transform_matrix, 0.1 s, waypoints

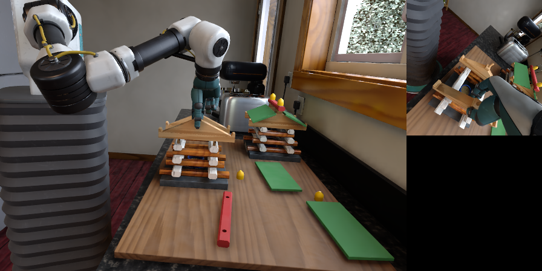R 389 -393 192, -6 -15 -99, 30 94 -16, 15, tips 15 31 124, 23 61 126, 7 61 126, -10 44 56, -21 38 53. Base. Camera 173 -1075 366, 31 91 -28, 95 -31 6
matrix: -0.952 0.301 -0.062 0.389 0.307 0.940 -0.149 -0.393 0.013 -0.161 -0.987 0.192; gripper: 0.015; thumb: 0.015 0.031 0.124; index: 0.023 0.061 0.126; middle: 0.007 0.061 0.126; ring: -0.010 0.044 0.056; little: -0.021 0.038 0.053
base: 0.000 0.000 0.000

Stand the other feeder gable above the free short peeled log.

matrix: -0.951 0.301 -0.070 0.390 0.309 0.938 -0.157 -0.392 0.019 -0.171 -0.985 0.183; gripper: 0.001; thumb: 0.018 0.053 0.116; index: 0.022 0.050 0.122; middle: 0.005 0.050 0.121; ring: -0.010 0.043 0.056; little: -0.020 0.038 0.054
